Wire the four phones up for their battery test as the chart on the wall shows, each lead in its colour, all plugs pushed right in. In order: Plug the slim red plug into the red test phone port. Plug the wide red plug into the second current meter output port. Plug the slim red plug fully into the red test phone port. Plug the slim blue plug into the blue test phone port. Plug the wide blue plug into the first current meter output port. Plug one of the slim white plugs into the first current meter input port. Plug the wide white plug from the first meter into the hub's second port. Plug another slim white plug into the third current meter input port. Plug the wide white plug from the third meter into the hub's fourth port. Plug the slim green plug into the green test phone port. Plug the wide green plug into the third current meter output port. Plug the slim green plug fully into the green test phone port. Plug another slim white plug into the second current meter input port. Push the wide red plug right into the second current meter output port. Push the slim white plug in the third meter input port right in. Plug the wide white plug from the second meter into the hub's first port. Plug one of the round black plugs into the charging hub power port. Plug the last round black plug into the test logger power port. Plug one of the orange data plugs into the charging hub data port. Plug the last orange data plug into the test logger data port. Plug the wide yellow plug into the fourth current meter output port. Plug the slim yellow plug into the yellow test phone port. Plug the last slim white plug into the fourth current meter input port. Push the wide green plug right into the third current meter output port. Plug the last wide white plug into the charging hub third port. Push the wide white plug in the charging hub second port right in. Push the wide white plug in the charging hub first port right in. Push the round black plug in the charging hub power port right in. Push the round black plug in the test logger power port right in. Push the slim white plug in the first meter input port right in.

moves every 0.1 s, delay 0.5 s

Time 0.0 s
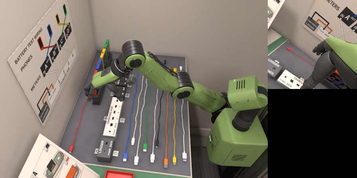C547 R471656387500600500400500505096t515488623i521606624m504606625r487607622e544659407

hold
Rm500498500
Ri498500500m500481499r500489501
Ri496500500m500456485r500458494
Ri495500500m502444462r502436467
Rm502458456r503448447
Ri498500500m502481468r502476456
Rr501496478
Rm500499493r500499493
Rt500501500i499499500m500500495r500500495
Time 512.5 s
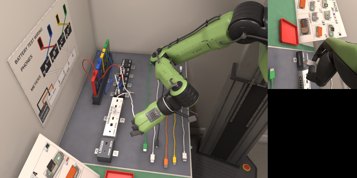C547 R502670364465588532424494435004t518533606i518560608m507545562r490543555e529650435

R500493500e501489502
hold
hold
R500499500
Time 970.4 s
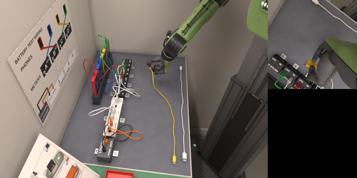C547 R517684461417553519555583511004t517533606i519559609m506545562r490543555e588604488

R482508505477510510500t501512494i502487492
R485506506476510508500t502514492i502486491
R486506508476510506500t502515491i502484490
R486505511476509505500t503517490i504483489
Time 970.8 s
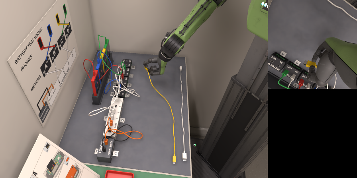C547 R511686462414547519547588496004t517533606i519559609m506545562r490543555e586603489

R487504513475509503500
R490503516475509501500
R492502517475509500500
R495501518475509498500
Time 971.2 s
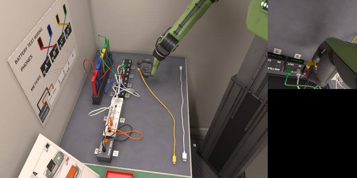C547 R502689464410539519530587460004t517533606i518560609m506545562r490543555e581600492

R497499519475508497500
R499498522476509496500
R500497525477509495500
R501496523483507495500
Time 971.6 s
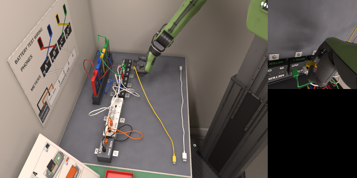C547 R497692470411542517518567428004t517533606i518560609m506545562r490543555e576597495

R502496518489504497500
R501498510495502498500t501515492i503484490
Rt500510495i502488493
Rt500507496i502491495
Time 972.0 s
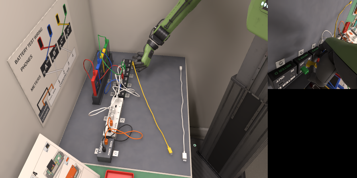C547 R495692478415551512509536407004t517533606i518560609m506545562r490543555e573596496

Rt502508496i501490495
hold
hold
R500500499500500500500
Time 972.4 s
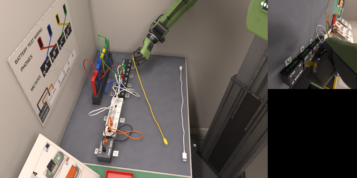C547 R496691486418557508503518402004t517533606i518559609m506545562r490543555e570595496

hold
R500500499
hold
hold
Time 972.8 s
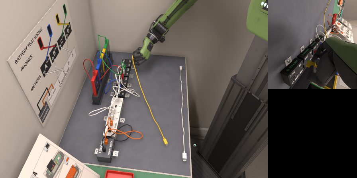C547 R496691486419557508503518402004t517533606i519559609m506545562r490543555e570595496

hold
R494502505499503501500t501509495
R487503511498505502500t501510495i502489494
R485504514498506503500
R485505514499507502500
R486505512500508501500
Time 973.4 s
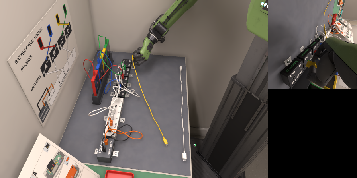C547 R496691486419557508503518402004t517533606i518559609m506545562r490543555e570596496

R489505510500507501500
R493504507500505501500
R497503504501503501500
hold
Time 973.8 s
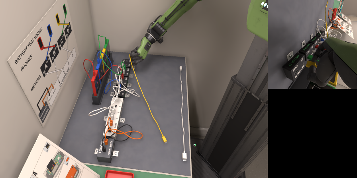C547 R492692490418555512497516401004t517533606i519559609m506545562r490543555e568599493

hold
R500500500
hold
hold
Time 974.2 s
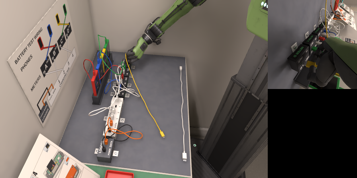C547 R487694494418554519487515402004t517533606i519559609m506545562r490543555e565603489

hold
R499499499
R499500499
R499501500
R501502500
R502502501500501500500
R501502501
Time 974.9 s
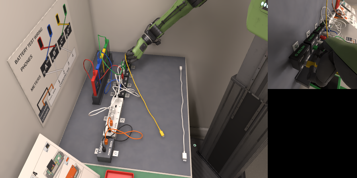C547 R487694495418554521486516402004t517533606i519559609m506545562r490543555e565604489

R499501500500501501500
R500501499
R501502499
R501502500
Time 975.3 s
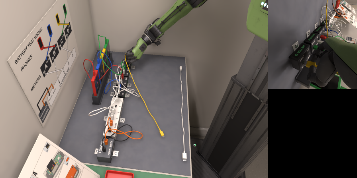C547 R487694495418553521486516402004t517533606i519559609m506545562r490543555e565604488

hold
hold
R500501500t502510495
R500501499
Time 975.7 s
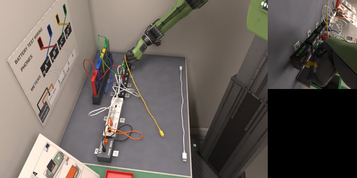C547 R487695495418553522485516403004t517533606i519559609m506545562r490543555e565605487

Rt503512494i502487492
R500501500t503514493i502485491
Rt503512494i500487492
R501501500500500500500t503514493i498486491
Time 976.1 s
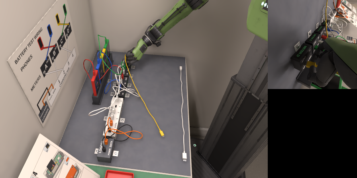C547 R487696495418553522484516403004t516533606i519559609m506545562r490543555e565605487

R500501500500500501500t503510495i501489493
Rt503511494i501488492
R500502501t503513493i499486491
Rt503513493i502486492
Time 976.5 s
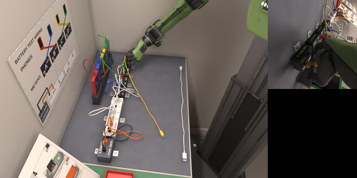C547 R487696495418553522484516403003t516534606i523559609m506545562r490543555e565606487

Rt503512494i503488493
Rt503514493i503486492
Rt503516491i503484490
Rt503518490i501483489
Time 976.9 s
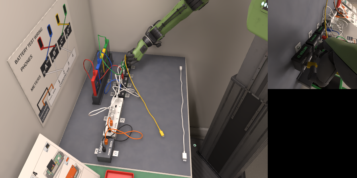C547 R487696495418552523484516403004t515533607i519559609m506545562r490543555e565606486

Rt504519488i502481487
Rt504516491i502484490
Rt504512494i502488493
Rt504511494i502489493
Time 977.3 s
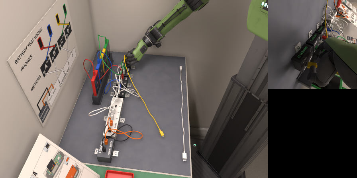C547 R487696495418552523484516403003t516533607i521559609m506545562r490543555e565606486

R500501500t503512493i501488492
R500501500500500500500t503511494i501489493
R500501500t503512494i501488493
Rt503514492i501486491
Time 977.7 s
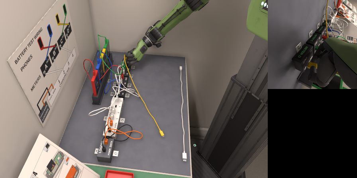C547 R487697495418552523484516403004t515533607i519559609m506545562r490543555e565606486

Rt504516491i503484490
R501496497499497500500
R503488493499493501500t503514492i498486492
R509485483500488501500t504510495i501489494
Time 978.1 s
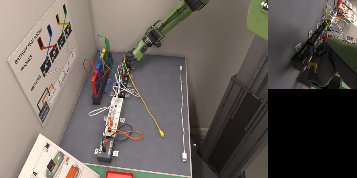C547 R487696495418552523484517403004t515533607i520559609m506545562r490543555e565606486

R520488472502485501500t503506497i502493496
R524493464506484502500
R522498462512485504500t501507496
R518501464517487505500
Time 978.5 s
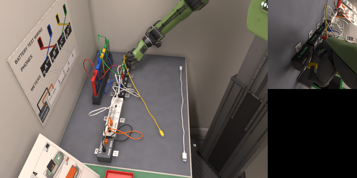C547 R487696494417552522485516403004t514533607i519559609m506545562r490543555e565606487

R516501467519488505500t501508495i501492495
R516501470520489505500
R517501473520490504500t501509495i501491494
R517499476520491503500i501491495
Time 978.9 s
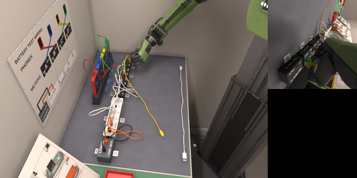C547 R493691483414550507504520402004t516533607i519559609m506545562r490543555e571600493

R519498478520491502500
R519497479520491501500
R520497481520491499500
R520497486520491498500
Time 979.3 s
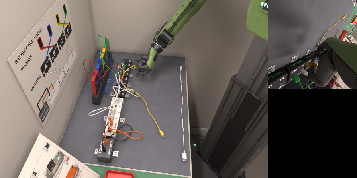C547 R500692469409542504518547413004t516533607i519559609m506545562r490543555e578598494

R520497493520491497500
R519498500521491495500
R518499505521491494500t500508496
R518500509520491493500
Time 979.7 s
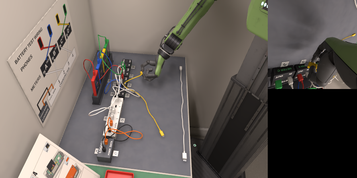C547 R508692459407538503526571434004t516533607i519559609m506545562r490543555e586598493

R517500512520490493500
R515499514520490492500
R513499515519491491500t502506497i501493496
R511500514519491490500
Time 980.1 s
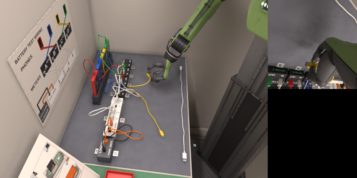C547 R516691455409541503537585463004t516533607i519559609m506545562r490543555e592599491

R510501515519491490500
R508502516518492489500t501505497i500494496m500500501r500500501
R508503518518492488500t502504498i500495497
R508504519518493486500t501505497i500494496
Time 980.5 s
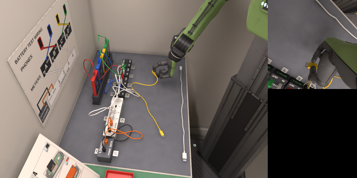C547 R524691460413550503550587495004t514533607i519559609m506545562r490543555e594598491

R507505520518494485500t502504498i501495497m500499502r500499501
R507506520517495484500t501505498i501494497
R507507520516495483500t501505497i502493496m500500501
R507509520515496483500t500506497i501492496m500501499
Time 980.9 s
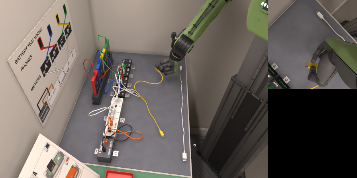C547 R529692467421561507561575526004t515533607i519559609m506545562r490543556e595600490

R507510519514498482500t500507496r500501499
R508514518512499481500t500508496i501491496
R508519516510501480500i502491495m500500499
R507519513508502483500t501507496
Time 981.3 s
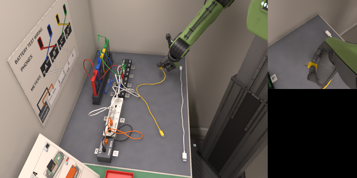C547 R533694476435574517571551549004t516533607i518559609m506544564r490542557e593605486

R505514508505502488500t501508496
R503508504502501494500t501507497i501492496
Rt501505498i500494497
Rt502504498i500495497m500499501r500499501
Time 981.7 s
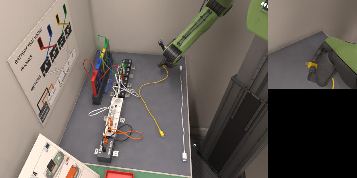C547 R537700484455584531578520560004t515533607i518559609m506545563r490543556e588612480

Rm500499502
Rr500499502
Rm500500502
hold
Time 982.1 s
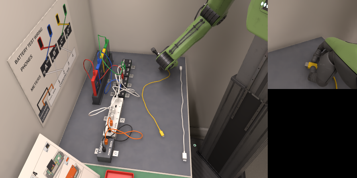C547 R540706489472588538581500559004t515533607i519559609m506545563r490543556e583617473

R500499500
hold
hold
hold
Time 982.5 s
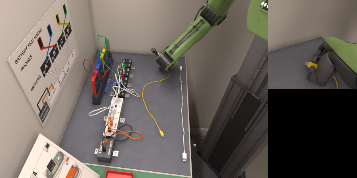C547 R540706489472588538581500559004t516533607i518559609m506544564r490542557e583617473

R501501500500499499500
R501502500499499499500
R500503500499499499500
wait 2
R500500499
